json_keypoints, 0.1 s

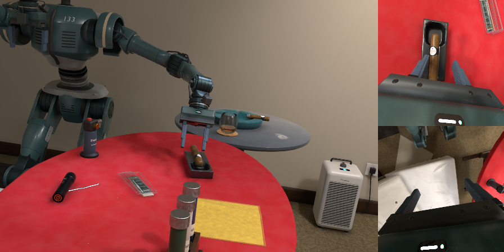R 352 16 297, 0 0 -100, 0 100 0, 110. L 484 661 63, 51 3 -86, 15 -99 5, 57. Camera 1732 812 482, -95 -13 -27, -16 98 10
{"right": {"points": [352.0, 15.5, 417.0, 352.0, -49.5, 297.0, 352.0, 80.5, 297.0]}, "left": {"points": [422.8, 656.5, 166.6, 489.6, 622.7, 65.2, 478.1, 698.6, 61.5]}}

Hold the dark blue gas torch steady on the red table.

{"right": {"points": [352.1, 15.4, 416.9, 352.0, -49.5, 296.9, 352.0, 80.5, 297.0]}, "left": {"points": [415.1, 624.3, 169.2, 486.4, 569.7, 77.9, 488.3, 659.1, 70.1]}}
